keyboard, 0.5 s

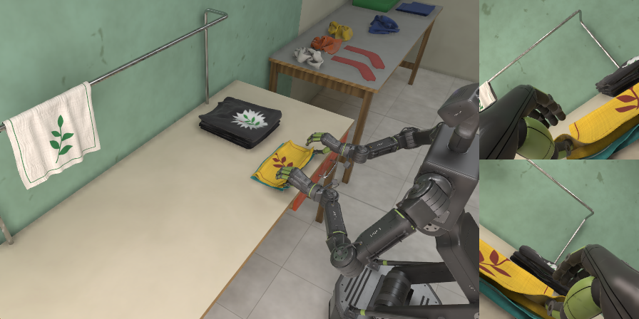R 365 1112 1460, -72 59 36, -53 -80 26, 29, tips 15 25 124, 21 69 125, 4 68 125, -12 69 122, -27 71 110. L 220 1111 1243, -63 59 51, 46 81 -36, 29, tips 15 -25 124, 21 -68 125, 4 -68 125, -12 -68 121, -27 -71 110. Base. Camera 1968, 2 63 77, 100 -3 0

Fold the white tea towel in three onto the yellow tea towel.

R> d35 r5 s7 j1 x1 L> d27 r5 s20 i1 j1
